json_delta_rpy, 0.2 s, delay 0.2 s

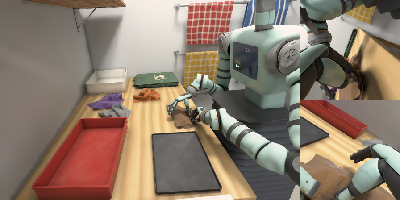R 374 -40 813, 19 36 -91, 98 4 22, 81, tips 13 -11 103, 18 88 105, 4 90 105. L 311 3 800, 35 -47 -81, 13 88 -46, 0, tips 11 -36 103, 15 -46 105, 4 -45 104. Base. Camera 551 714 1258, -4 -90 -43, -100 7 -5

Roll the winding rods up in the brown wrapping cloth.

{}
